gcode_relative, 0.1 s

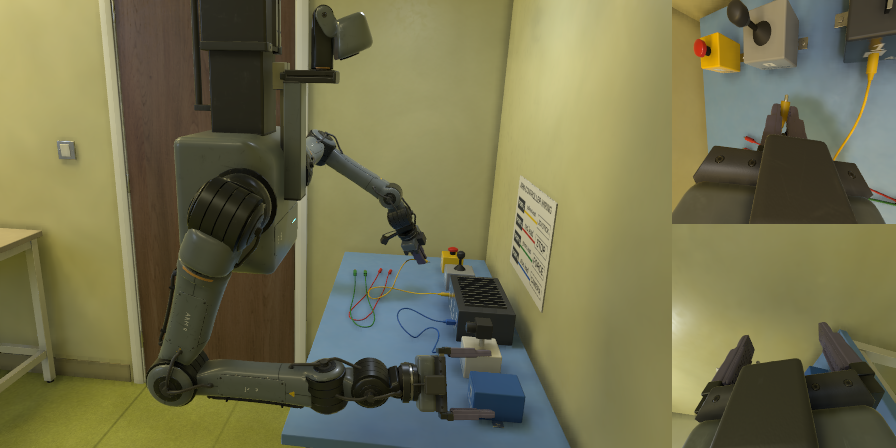R 498 -198 202, 99 10 3, 8 -45 -89, 94. L 419 691 128, 41 41 -81, -13 -86 -50, 11. Base. Camera 321 -1043 720, -12 96 -27, 99 13 2

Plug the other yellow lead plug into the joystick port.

T2 G91 G1 X4.6 Y22.7 Z-2.9 A-0.7 B-0.8 C1.1 S0.5
